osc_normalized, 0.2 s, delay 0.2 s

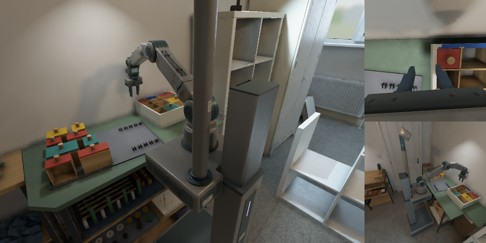R 761 -79 180, 16 1 -99, 3 -100 -1, 42. Base. Camera -382 501 617, 65 -59 -48, -68 -74 -2

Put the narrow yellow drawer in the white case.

[-0.050, 0.289, 0.000, -0.002, -0.002, 0.292, 0.23, 0.000, 0.000, 0.000]
